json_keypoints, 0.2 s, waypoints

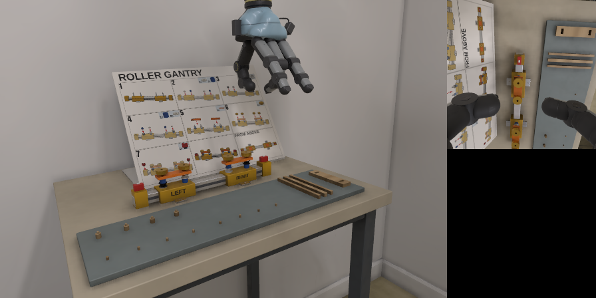R 668 -494 208, 0 1 -100, -64 77 0, 48, tips 0 -37 158, 30 123 159, 0 34 160, -30 124 157. Camera 618 261 272, 18 -95 -26, -98 -17 -5
{"arm": {"points": [668.1, -494.4, 328.2, 690.1, -519.8, 208.1, 646.8, -467.6, 208.3], "thumb": [0.0, -37.0, 157.9], "index": [30.3, 122.8, 158.7], "middle": [0.0, 34.1, 160.3], "ring": [-30.3, 124.3, 156.9]}}

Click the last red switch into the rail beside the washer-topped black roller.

{"arm": {"points": [670.3, -492.0, 340.2, 692.0, -517.6, 220.1, 648.1, -465.3, 220.4], "thumb": [0.0, -36.9, 158.0], "index": [30.3, 125.5, 156.1], "middle": [0.0, 34.3, 160.1], "ring": [-30.3, 123.5, 157.7]}}
